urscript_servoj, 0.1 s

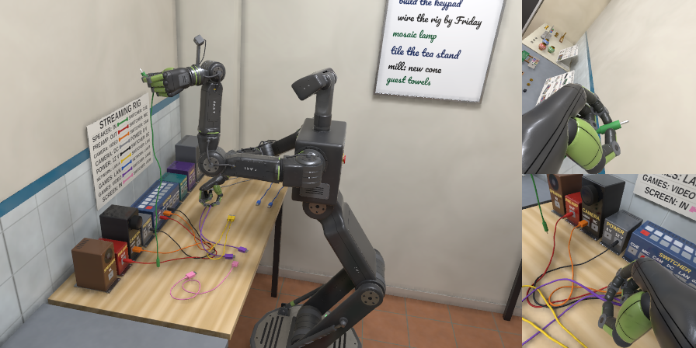R joints 53 24 -68 110 40 -65 66, 438 65 917, -16 40 -90, 94 34 -1, 0, tips 18 36 106, 20 50 108, 6 45 64, -10 43 57, -22 42 51. L joints 90 11 -7 93 -36 -103 90, 540 376 1503, 98 17 -12, 17 -99 0, 0, tips 18 -34 106, 19 -54 108, 7 -45 63, -10 -43 56, -22 -41 51. Torso joints 442. Base. Camera -81 1621 1826, 18 -89 -42, -98 -21 4
servoj([0.9174, 0.4249, -1.1858, 1.9178, 0.7031, -1.1401, 1.1464]) # right
rq_move(255) # right
set_thumb([0.018, 0.036, 0.106]) # right
set_index([0.020, 0.050, 0.108]) # right
set_middle([0.006, 0.045, 0.064]) # right
set_ring([-0.010, 0.043, 0.057]) # right
set_little([-0.022, 0.042, 0.051]) # right
servoj([1.5770, 0.1857, -0.1289, 1.6242, -0.6278, -1.7899, 1.5679]) # left
rq_move(254) # left
set_thumb([0.018, -0.034, 0.106]) # left
set_index([0.019, -0.054, 0.108]) # left
set_middle([0.007, -0.045, 0.063]) # left
set_ring([-0.010, -0.043, 0.056]) # left
set_little([-0.022, -0.041, 0.051]) # left
set_torso([0.442])
set_base([0.000, 0.000, 0.0000])

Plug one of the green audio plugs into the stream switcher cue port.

servoj([0.9084, 0.4622, -1.1996, 1.8441, 0.7386, -1.0580, 1.0343]) # right
set_thumb([0.018, 0.040, 0.105]) # right
set_index([0.021, 0.045, 0.104]) # right
rq_move(255) # left
set_thumb([0.020, -0.052, 0.096]) # left
set_index([0.023, -0.035, 0.095]) # left
set_middle([0.007, -0.044, 0.063]) # left
set_ring([-0.011, -0.042, 0.056]) # left
set_little([-0.021, -0.041, 0.051]) # left
